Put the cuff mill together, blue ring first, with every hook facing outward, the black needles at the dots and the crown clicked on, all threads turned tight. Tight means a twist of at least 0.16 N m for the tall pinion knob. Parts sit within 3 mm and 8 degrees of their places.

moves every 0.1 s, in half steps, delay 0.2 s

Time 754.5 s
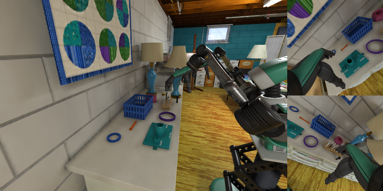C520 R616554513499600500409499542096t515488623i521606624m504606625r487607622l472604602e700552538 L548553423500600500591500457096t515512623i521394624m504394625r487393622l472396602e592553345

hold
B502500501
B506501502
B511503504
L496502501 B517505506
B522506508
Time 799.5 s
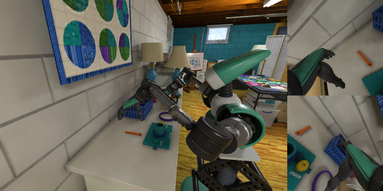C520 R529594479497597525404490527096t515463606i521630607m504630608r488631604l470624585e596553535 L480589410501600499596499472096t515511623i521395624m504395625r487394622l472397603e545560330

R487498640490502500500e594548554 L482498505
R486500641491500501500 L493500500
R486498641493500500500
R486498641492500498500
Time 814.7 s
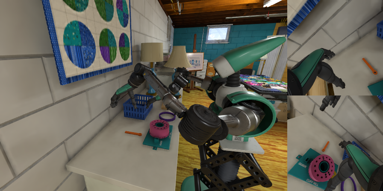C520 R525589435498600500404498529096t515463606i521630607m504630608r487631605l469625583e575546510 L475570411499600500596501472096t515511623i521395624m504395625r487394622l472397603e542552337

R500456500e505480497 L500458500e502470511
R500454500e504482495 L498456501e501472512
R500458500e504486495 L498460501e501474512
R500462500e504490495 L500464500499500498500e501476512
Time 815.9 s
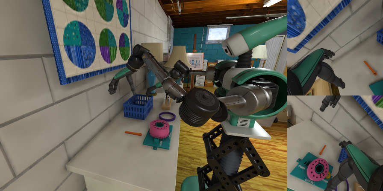C520 R524571436499600499404499529096t515463606i521630607m504630608r487631605l469625583e576543507 L474552411500600500596500472096t515511623i521395624m504395625r487394622l472397603e542543342

Li499500500m500504500
Li497500500m500523497r500516501l500504502
Lt501501500i496499500m501550480r500544492l502527506
Lt500501500i495500500m502551461r502561463l506557491
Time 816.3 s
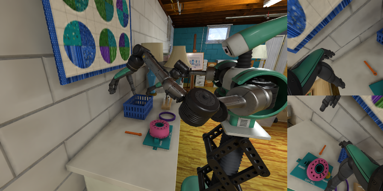C520 R524571436498600499404499529096t515463606i521630607m504630608r487631605l469625583e576543507 L475552411500600500596500472096t515511623i521395624m504398625r488395622l472397603e542543342

Li497500500m502533457r503545447l507558463
Lm501512474r502518456l504532455
Ll500506468
Lm500501494l500499489
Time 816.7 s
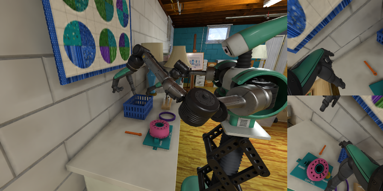C520 R524571436498600499404499529096t515463606i521630607m504630608r487631605l469625583e576543507 L475552411500600500596500472072t515512623i515395624m506455580r490460572l479463573e542543342

hold
L501504502500502500500t500492501i499504501l501500498
L505516507500510500500t500486501i499509501
L508536512500522500500t500486500i500512501
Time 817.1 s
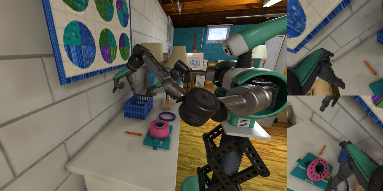C520 R524571436498600499404499529096t515463606i521630607m504630608r487631605l469625583e576543507 L475552411500600500596500472071t515512623i515396624m506456574r490460566l478461562e542543342

L511560519500536500500t500488494
L517582527500548500500t500489488i500504498l500500499
L519600535500560500500t501489484i500506490
L522612538500568500500t501491488i500510484
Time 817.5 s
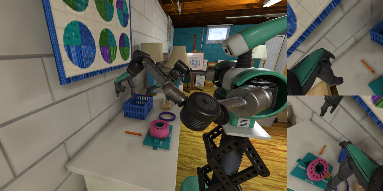C520 R524571436498600499404499529096t515463606i521630607m504630608r487631605l469625583e576543507 L477564415500600500586500450043t515491619i515410626m506456574r490460566l479461560e544549340

L523618540500570500500t501489493i501510484
L523620540499572498500t501490498i502509491
L523620540499572498500t500495499i501510497
L523620540502572499500t500499500i501506499
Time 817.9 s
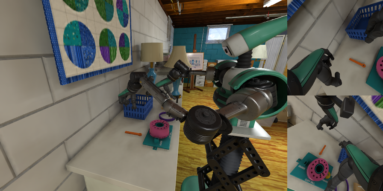C520 R524571436498600499404499529096t515463606i521630607m504630608r487631605l469625583e576543507 L481586423500600499557500418026t517480607i516422609m506456574r490460566l478461560e545560340

L523618540502570499500i501505500
L521612537501568502500i500502500
L520598532501560502500t500499500
L517580527500548500500t500499499i500502499
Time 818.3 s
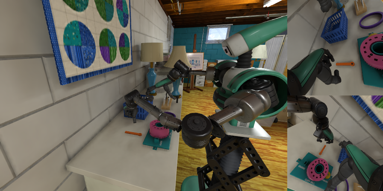C520 R524571436498600499404499529096t515463606i521630607m504630608r487631605l469625583e576543507 L486613432500600500503500400018t517477607i517431608m506456574r490460566l478461560e545570351

L511556519500536500500t500500499i500501500
L508538512499524503500t500499500i500499500
L505520507499514503500i500499500
L502510503500506500500
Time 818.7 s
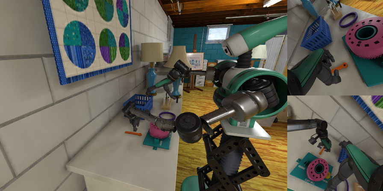C520 R524571436498600499404499529096t515463606i521630607m504630608r487631605l469625583e576543507 L489626436500600500477500403017t517476606i517432608m506456574r490460566l478461560e544573362

L500502500500502500500
L500500500
hold
hold
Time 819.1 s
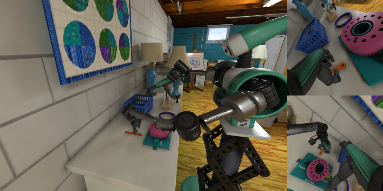C520 R524571436498600499404499529096t515463606i521630607m504630608r487631605l469625583e576543507 L489628437500600500472500404016t517475606i517431607m506456574r490460566l478461560e544574364

hold
L500518500
L498538501
L499546503500498500500
L498540501
L498528501
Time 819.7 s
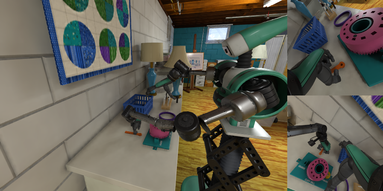C520 R524571436498600499404499529096t515463606i521630607m504630608r487631605l469625583e576543507 L489634437500600500473500404016t517475606i517431607m506456574r490460566l478461560e545576366

L500518500
hold
hold
Lt501500500i500500501
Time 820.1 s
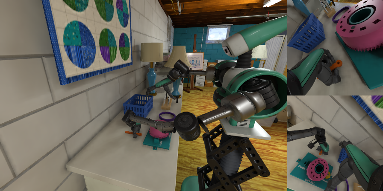C520 R524571436498600499404499529096t515463606i521630607m504630608r487631605l469625583e576543507 L489638437500600500473500404016t517475606i517432607m506456574r490460566l478461560e546577367

Li500500502
R500502500 Lt501498501i500501502
R507518503506494501500 Lt501495500i500504501
R513540505511488502500 Li500504501
R522570507519482504500 L501508497i500504501
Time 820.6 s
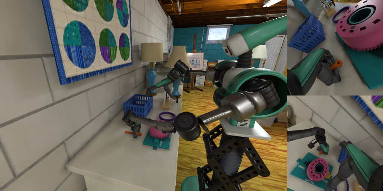C520 R525572436498600501404498527096t515463606i521630607m504630608r487631605l469625583e576543508 L489638438499600500473500404013t517473606i518433607m506456574r490460566l478461560e546577367

R528592510523476506500 Lt500498500i501504501
R535602512527472508500
R534598513526474509500 Lt499498501i500504501
R526578509520480508500 Lt500497500i500504501
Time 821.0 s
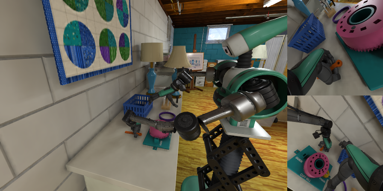C520 R530590439493598517401491511096t515463606i521630607m504630608r487631605l469625583e578549511 L489638438500600501473500404007t518469606i518437607m506456574r490460566l478461560e546577368

R518554505513486505500 Li500504501
R511532502507490503500 Lt500501500i500500501
R504518502504494502500 Lt500500499i500502499m500500499r500500499l501500499
R501508502503498501500 Lt500498498i500503498m500500497r500500497l501500497
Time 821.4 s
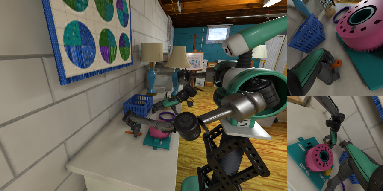C520 R535603441486595526401486497096t515463606i521630607m504630608r487631605l469625583e580553513 L489638438500600501473500404006t517468607i518439607m506456574r490460566l478461559e546577368

hold
Lt500497499i500503500m500500497r500500497l501500497
Lm500500497r500500497l501500497
Lm500500497
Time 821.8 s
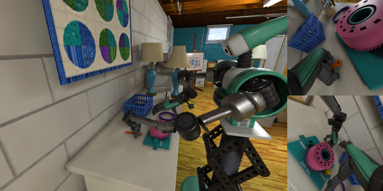C520 R535604441485595527401486497096t515463606i521630607m504630608r487631605l469625583e580553513 L489638438500600500473500404004t517467605i518439606m506456571r490460563l479461557e546577368

Lm500500497r500500497l500499498
hold
L499506496i500504499m500500497r500499498l500499499
L499498496e497492495
L499486496
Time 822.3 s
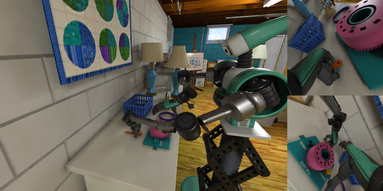C520 R535603441485595527401486497096t515463606i521630607m504630608r487631605l469625583e580553513 L489638438500600501473500404004t517467606i518439607m506456567r490460560l479460554e546577368

L501464497r500499499l500499499
L501444502
L501438502
L502444499i501504499r499499499
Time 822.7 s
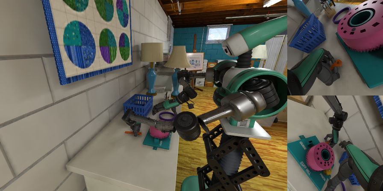C520 R534604441486595527401486497096t515463606i521630607m504630608r487631605l469625583e580553513 L489634437500600500473500404004t517467606i518440607m506456565r490459558l479459553e545574365

L502452499
L502454499499496496500
L507444495498488487500
L512434492495478479500
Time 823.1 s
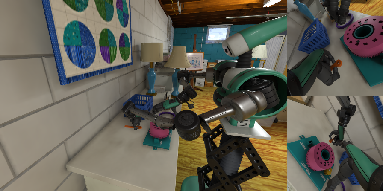C520 R535604441485595527401486497096t515463606i521630607m504630608r487631605l469625583e580553513 L489622437500600500474500404004t517467606i518440608m506456565r490458558l478459552e543571362

L517440486496466469500e494480477
L522458480497458461500
L526474477501454456500
L525486476503454454500
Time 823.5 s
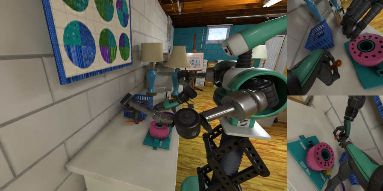C520 R535604441486595527401486497096t515463606i521630607m504630608r487631605l469625583e580553513 L493609434521598499497500400004t517467606i519440608m506456565r490458558l478459552e543568357

L526490475505454455500
L526492475511454456500
L528492473515454458500
L530492472519454460500
